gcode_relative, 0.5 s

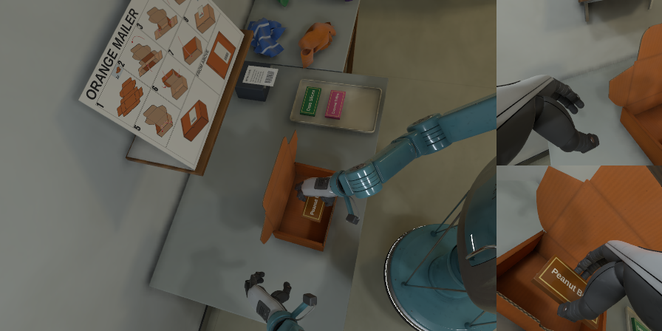R 532 2 896, 7 0 -100, 100 -5 7, 51, tips 15 8 124, 21 74 126, 4 75 125. L 579 258 965, -3 -55 -84, -100 5 0, 50, tips 15 -14 125, 21 -79 125, 4 -79 125. Base. Camera 437 335 1906, 28 -35 -89, -94 -28 -18

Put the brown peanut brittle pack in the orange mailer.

T1 G91 G1 X9.1 Y-0.3 Z-37.2 A-0.1 B2.1 C0.2 S36.6
T2 G91 G1 X0.0 Y0.0 Z0.0 A0.0 B0.0 C0.0 S50.0
